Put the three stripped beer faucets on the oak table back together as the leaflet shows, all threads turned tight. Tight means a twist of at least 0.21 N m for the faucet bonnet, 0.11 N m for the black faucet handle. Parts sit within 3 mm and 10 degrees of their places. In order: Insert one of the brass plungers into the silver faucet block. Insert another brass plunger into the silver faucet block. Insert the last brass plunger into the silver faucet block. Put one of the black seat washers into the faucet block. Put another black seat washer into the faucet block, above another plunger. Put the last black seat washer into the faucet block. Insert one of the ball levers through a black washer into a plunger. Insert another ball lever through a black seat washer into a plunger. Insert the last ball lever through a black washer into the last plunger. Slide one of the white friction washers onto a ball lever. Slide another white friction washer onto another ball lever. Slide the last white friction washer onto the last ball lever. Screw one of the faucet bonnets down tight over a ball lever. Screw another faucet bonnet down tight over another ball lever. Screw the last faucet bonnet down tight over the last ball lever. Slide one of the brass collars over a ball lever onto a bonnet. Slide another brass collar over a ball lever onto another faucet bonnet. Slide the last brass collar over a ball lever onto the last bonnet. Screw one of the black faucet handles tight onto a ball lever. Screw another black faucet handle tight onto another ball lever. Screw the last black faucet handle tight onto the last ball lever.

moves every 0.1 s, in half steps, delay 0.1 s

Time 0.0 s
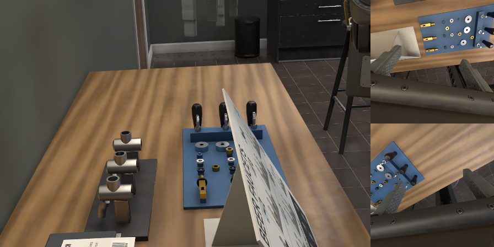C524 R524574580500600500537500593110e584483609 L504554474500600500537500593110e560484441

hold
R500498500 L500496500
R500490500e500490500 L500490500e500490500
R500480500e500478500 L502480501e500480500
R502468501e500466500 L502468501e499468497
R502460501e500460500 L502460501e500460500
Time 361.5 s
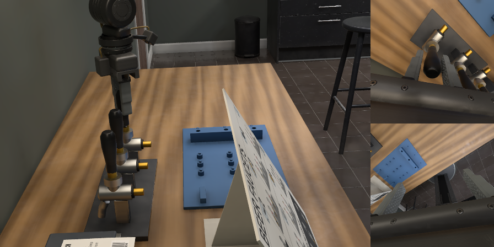C524 R524515580500600500537500593110e584426609 L461601496500600500553500415034e502509458

L500498500500382500500e497494503
L502500501500382500500
L500500500500382500500e497498501
L502502501500380500500
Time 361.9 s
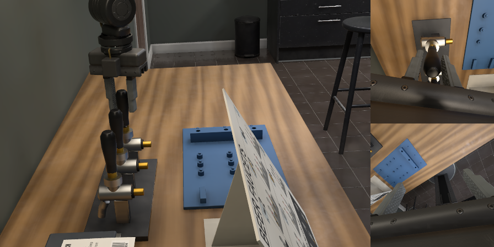C524 R524515580500600500537500593110e584425609 L461601496500600500598500481034e502509458

L499498502500382500500e500500500
L502500501500382500500e497498501
L500498500500390500500
L500500500500428500500
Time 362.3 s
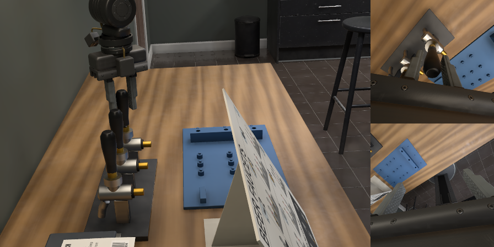C524 R524515579500600500537500593110e584425609 L461601496500600500580500559034e502509458

L501500498500470500500
hold
L502498501500500500466
hold
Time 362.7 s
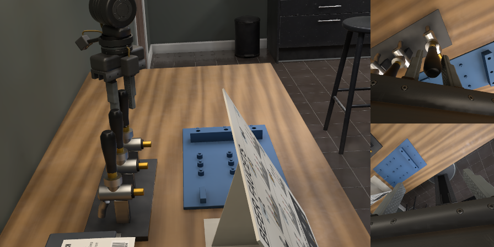C524 R524515580500600500537500593110e584426609 L461601496500600500565500576033e502510457

hold
hold
L499500502500508500500
L499500502500546500500
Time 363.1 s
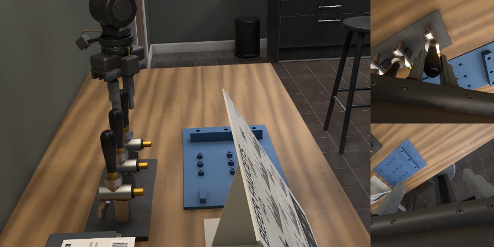C524 R524515580500600500537500593110e584426609 L461601496500600500565500576026e502510457

L500500500500588500500
L500500500500612500500e496480505
L499500502500618500500
L501500503500618500500
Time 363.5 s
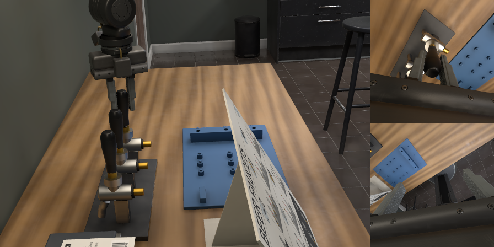C524 R524515579500600500537500593110e584426609 L461601496500600500597500525026e502508458

L501500503500618500500e497476510
L502500501500618500500
L502500501500618500500
L502500501500616500500
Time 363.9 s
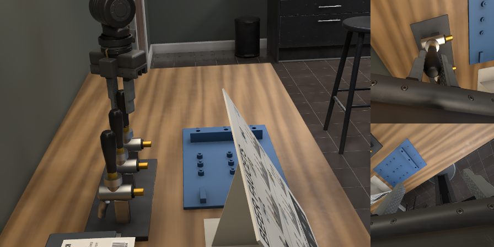C524 R524515579500600500537500593110e584426609 L461601496500600500584500445026e501503460

L502500501500618500500
L502500501500618500500
L502500501500620500500e499490504
L502500501500618500500e500500500
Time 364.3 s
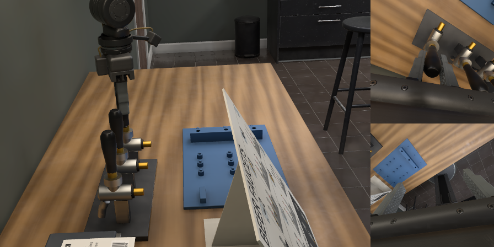C524 R524515580500600500537500593110e584426609 L461601496500600500506500400026e500500462

L502500501500618500500
L502500501500618500500e501504498
L502500501500618500500
L503500499500618500500e501502496
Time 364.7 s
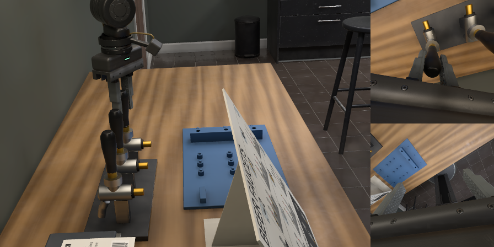C524 R524516580500600500537500593110e584425609 L461601496500600500439500421026e500499462

L503500499500618500500e501504496
L503500499500618500500
L503500499500618500500e501500498
L501500498500618500500
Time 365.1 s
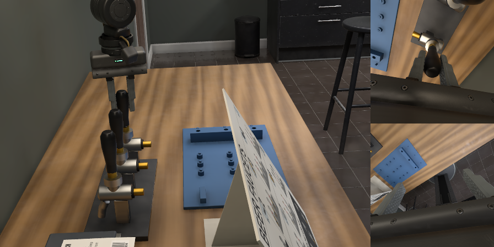C524 R524516580500600500537500593110e584426609 L461601496500600500400500502026e500499461

L501500498500616500500
L500500500500618500500
L500500500500610500500
L500500500500572500500
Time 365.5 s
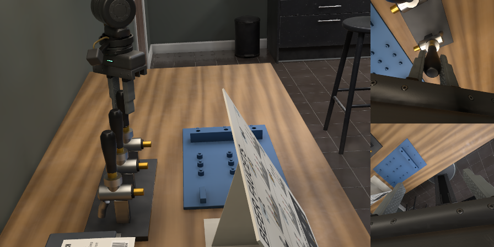C524 R524515580500600500537500593110e585426609 L461601496500600500426500568026e500497463

L500500500500530500500
hold
hold
L500500500500498500510
L500500500500498500508
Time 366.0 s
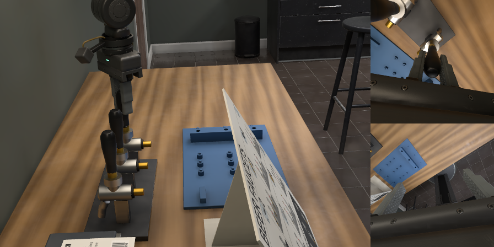C524 R524515580500600500537500593110e585426609 L461601496500600500443500582026e500496464

hold
hold
L500500500500492500500
L500500500500454500500
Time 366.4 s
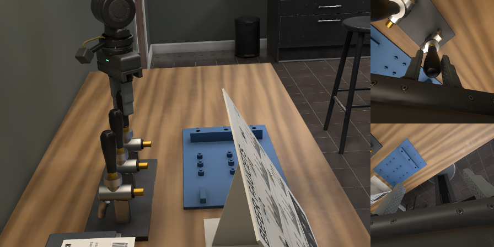C524 R524515580500600500537500593110e585426609 L461602496500600500442500582034e500496464

L500500500500412500500
L500500500500388500500
L501498498500384500500
L501500498500382500500
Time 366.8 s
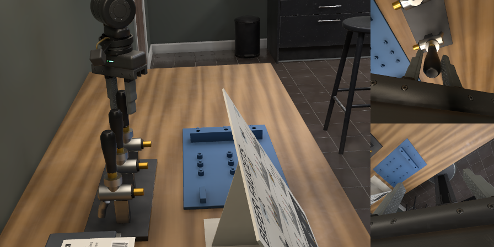C524 R524515580500600500537500593110e585426609 L461602496500600500410500544034e500499462

L500500500500382500500
L502500501500382500500
L501500503500382500500
L500500500500384500500
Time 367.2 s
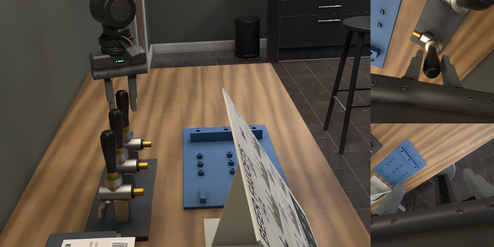C524 R524515580500600500537500593110e585426609 L461602496500600500407500463034e501503460

L500500500500382500500
L500498500500382500500
L500500500500382500500e501514498
L502500501498382499500
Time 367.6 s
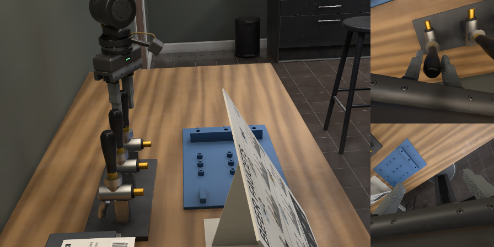C524 R524515580500600500537500593110e585426609 L461601496500600500463500407034e502508458

L502500501498382499500e499502504
L502500501500382500500
L499498502500382500500e503496499
L500500500500382500500
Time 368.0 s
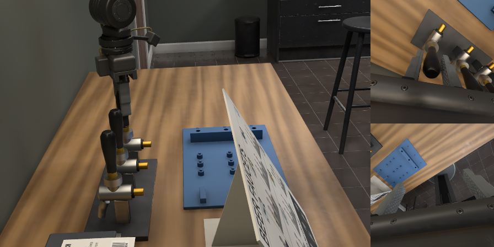C524 R524515580500600500537500593110e584426609 L461601496500600500544500410034e502509458

L500500500500382500500e497494503
L501500498500382500500
L499498502500382500500e503496499
L502502501500382500500e501502498
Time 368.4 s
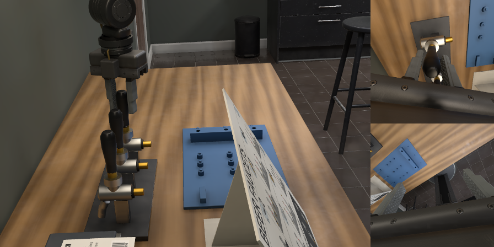C524 R524515580500600500537500593110e584425609 L461601496500600500596500472034e502509458

L499498502500382500500e500498500
L500500500500382500500e500496500
L500500500500390500500
L502500501500428500500
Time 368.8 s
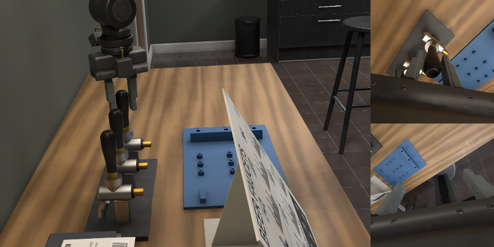C524 R524515580500600500537500593110e584426609 L461602496500600500586500551034e502509458

hold
L500498500500494500500
L500498500500500500466
hold
